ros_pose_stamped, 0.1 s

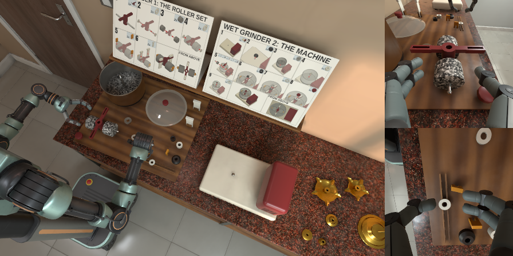R 389 -326 88, -1 17 -99, 100 5 0, 39, tips 0 -28 129, 12 28 130, -12 29 130. L 438 64 114, 2 -89 -45, -100 -2 0, 88, tips 0 53 146, 12 -52 147, -12 -52 147. Base. Camera 165 -695 1300, 35 16 -92, 41 -91 0
right_pose: {position: {x: 0.3893, y: -0.3263, z: 0.0876}, orientation: {x: -0.686, y: -0.722, z: -0.057, w: 0.062}}
right_gripper: {position: 0.0392}
right_thumb: {thumb_x: 0.0000, thumb_y: -0.0279, thumb_z: 0.1288}
right_index: {index_x: 0.0115, index_y: 0.0283, index_z: 0.1302}
right_middle: {middle_x: -0.0115, middle_y: 0.0285, middle_z: 0.1302}
left_pose: {position: {x: 0.4384, y: 0.0640, z: 0.1143}, orientation: {x: 0.607, y: -0.596, z: 0.375, w: 0.368}}
left_gripper: {position: 0.0882}
left_thumb: {thumb_x: 0.0000, thumb_y: 0.0534, thumb_z: 0.1457}
left_index: {index_x: 0.0115, index_y: -0.0518, index_z: 0.1469}
left_middle: {middle_x: -0.0115, middle_y: -0.0520, middle_z: 0.1470}
base: {forward: 0.0000, left: 0.0000, turn_left: 0.000}

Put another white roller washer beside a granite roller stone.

right_pose: {position: {x: 0.3813, y: -0.3534, z: 0.0855}, orientation: {x: -0.690, y: -0.723, z: -0.019, w: 0.019}}
right_gripper: {position: 0.0349}
right_thumb: {thumb_x: 0.0000, thumb_y: -0.0276, thumb_z: 0.1288}
right_index: {index_x: 0.0115, index_y: 0.0266, index_z: 0.1294}
right_middle: {middle_x: -0.0115, middle_y: 0.0270, middle_z: 0.1294}
left_pose: {position: {x: 0.4385, y: 0.0641, z: 0.1143}, orientation: {x: 0.607, y: -0.596, z: 0.375, w: 0.368}}
left_gripper: {position: 0.0884}
left_thumb: {thumb_x: 0.0000, thumb_y: 0.0536, thumb_z: 0.1460}
left_index: {index_x: 0.0115, index_y: -0.0521, index_z: 0.1469}
left_middle: {middle_x: -0.0115, middle_y: -0.0524, middle_z: 0.1469}
base: {forward: 0.0000, left: 0.0001, turn_left: 0.000}
